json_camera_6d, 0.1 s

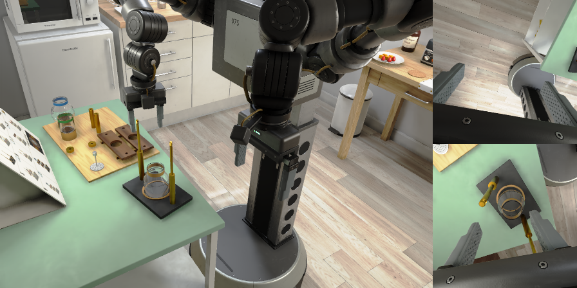R -205 -56 1074, -5 82 57, 91 -19 36, 70. L 84 60 694, -5 82 57, -61 -48 64, 110. Base. Camera 820, 5 -82 -57
{"right": {"position": [-0.205, -0.056, 1.074], "rotation": [-0.402, -0.535, 0.743, 0.914, -0.192, 0.357], "gripper": 0.070}, "left": {"position": [0.084, 0.060, 0.694], "rotation": [-0.794, 0.316, -0.519, -0.606, -0.476, 0.637], "gripper": 0.110}, "base": [0.000, 0.000, 0.000]}

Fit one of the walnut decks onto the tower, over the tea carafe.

{"right": {"position": [-0.229, -0.089, 1.091], "rotation": [-0.455, -0.525, 0.719, 0.889, -0.224, 0.399], "gripper": 0.070}, "left": {"position": [0.084, 0.060, 0.694], "rotation": [-0.794, 0.316, -0.519, -0.606, -0.475, 0.638], "gripper": 0.110}, "base": [0.000, 0.000, 0.000]}
